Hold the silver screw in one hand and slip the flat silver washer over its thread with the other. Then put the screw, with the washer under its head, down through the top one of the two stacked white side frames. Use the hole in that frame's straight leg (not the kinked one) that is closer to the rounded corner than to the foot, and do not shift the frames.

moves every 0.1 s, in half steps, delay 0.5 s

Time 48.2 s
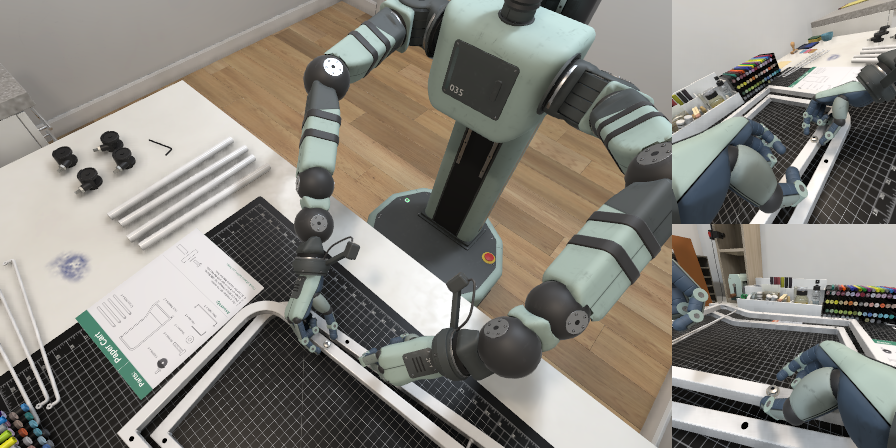C554 R500668310548566442427493432014t513521604i512559605m506536562r492534555e500618423 L524653301480588544591500542011t515477590i514443592m506463562r491466555e609590335

R485442550
R491442553
R493452546
R495466531
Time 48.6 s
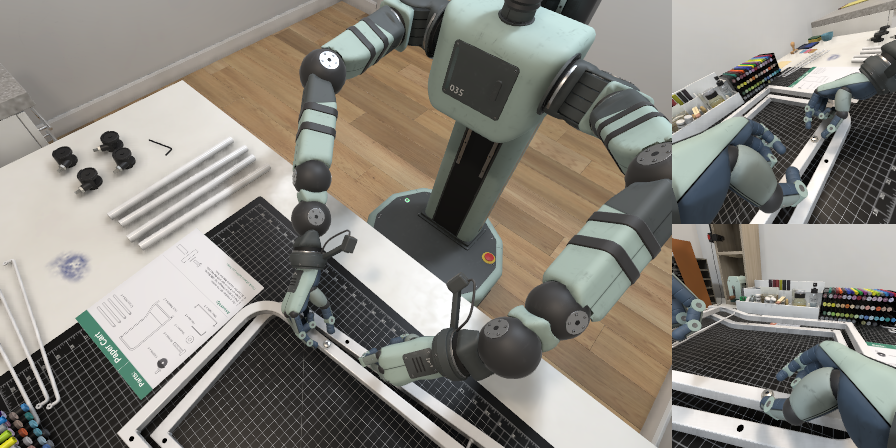C554 R499665312548566442427493432014t513521604i513558605m506536562r492534555e498615425 L524653301480588544591500542011t515477590i514443592m506463562r491466555e609590335

R497482518
hold
hold
hold
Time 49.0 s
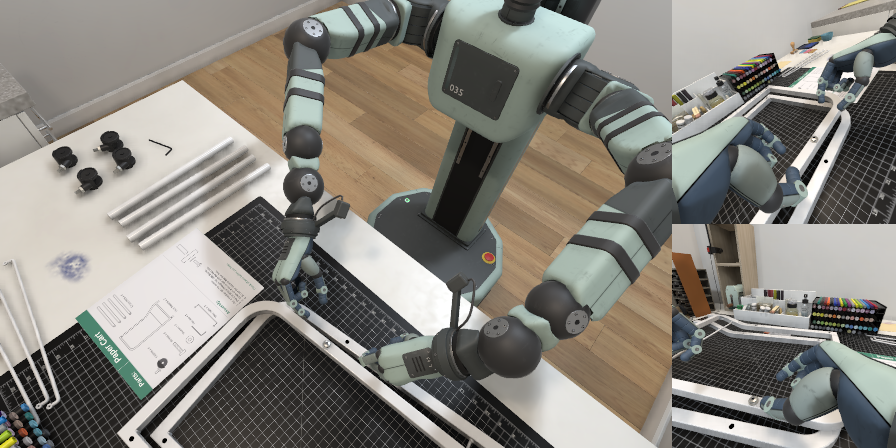C554 R495653321548566442427493432014t513521604i513558605m506536562r492534555e490605435 L524653301480588544591500542011t515477590i514443592m506463562r491466555e609590335

hold
hold
hold
hold
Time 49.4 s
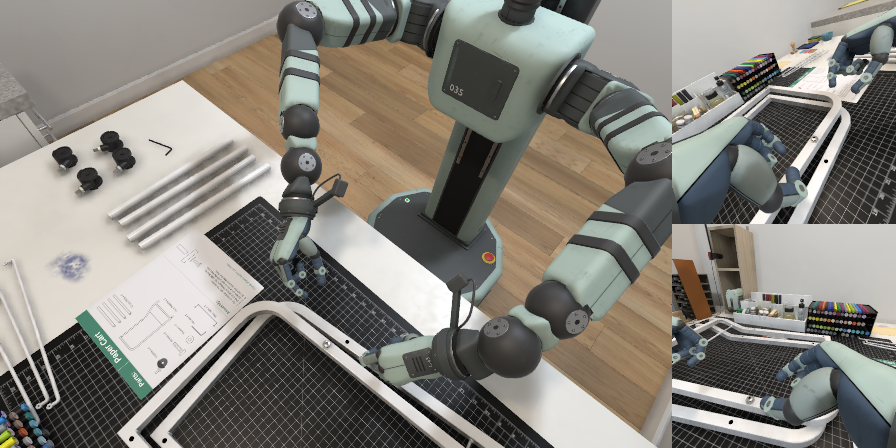C554 R495649326548566442427493432014t513521604i513558605m506536562r492534555e488601439 L524653301480588544591500542011t515477590i514443592m506463562r491466555e609590335

hold
hold
hold
hold
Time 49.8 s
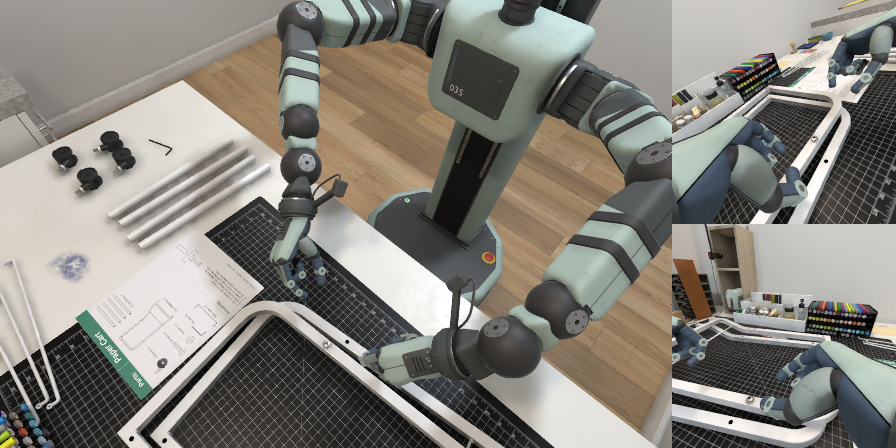C554 R495649326548566442427493432014t513521604i513558605m506536562r492534555e488601439 L524653301480588544591500542011t515477590i514443592m506463562r491466555e609590335

hold
hold
